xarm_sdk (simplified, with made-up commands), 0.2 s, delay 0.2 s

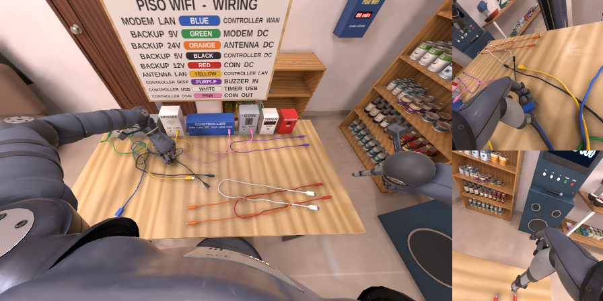R 451 -421 162, 34 3 -94, 10 -100 0, 72, tips 15 -12 123, 15 106 124, 6 43 74, -10 40 66, -21 39 60. L 434 378 17, -10 4 -99, 35 94 0, 26, tips 14 -26 124, 24 -68 125, 6 -68 125, -10 -40 66, -21 -39 60. Base. Head 13 54. Camera 121 16 624, 57 13 -81, 22 -97 0
right.set_servo_cartesian([450.9, -420.6, 162.5, 180.0, -19.9, 5.6])
right.set_gripper_position(635)
right.move_thumb(15.1, -12.3, 123.0)
right.move_index(15.4, 105.6, 123.8)
right.move_middle(6.0, 43.4, 74.2)
right.move_ring(-9.8, 40.1, 66.3)
right.move_little(-21.5, 39.3, 59.7)
left.set_servo_cartesian([433.5, 378.1, 16.6, -179.9, -6.1, 159.7])
left.set_gripper_position(234)
left.move_thumb(14.4, -26.1, 124.0)
left.move_index(23.5, -67.5, 125.4)
left.move_middle(6.2, -67.6, 125.4)
left.move_ring(-9.8, -40.2, 65.8)
left.move_little(-21.3, -39.1, 59.6)
base.move(0.0, 0.0, 0.0)
head.move(12.9, 54.3)

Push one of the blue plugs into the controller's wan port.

right.set_servo_cartesian([450.9, -420.7, 162.3, 180.0, -19.9, 5.6])
right.set_gripper_position(634)
right.move_thumb(14.9, -12.0, 123.1)
right.move_index(15.6, 105.6, 124.2)
right.move_middle(6.0, 43.4, 74.1)
right.move_ring(-9.8, 40.2, 66.1)
right.move_little(-21.3, 39.3, 59.7)
left.set_servo_cartesian([433.6, 378.1, 13.8, -180.0, -6.1, 159.7])
left.set_gripper_position(176)
left.move_thumb(15.4, -29.6, 124.0)
left.move_index(23.6, -63.0, 125.4)
left.move_middle(6.3, -63.5, 125.7)
left.move_little(-20.7, -39.2, 59.1)
base.move(0.1, 0.0, 0.0)
